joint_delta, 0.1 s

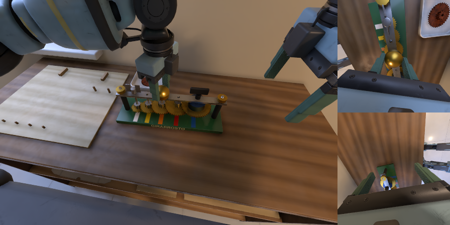R joints 143 41 -81 110 112 -104 -20, 447 -174 1008, 0 1 -100, -100 -5 0, 110. L joints 133 25 -87 98 99 -96 -36, 504 82 920, 1 -1 -100, 94 -34 1, 46. Torso joints 302. Base. Head 9 52. Camera 218 12 1195, 60 10 -79, 16 -99 0

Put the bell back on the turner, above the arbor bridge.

R499499499496499500497500 L483500489503486512500486 B500500500 E499500
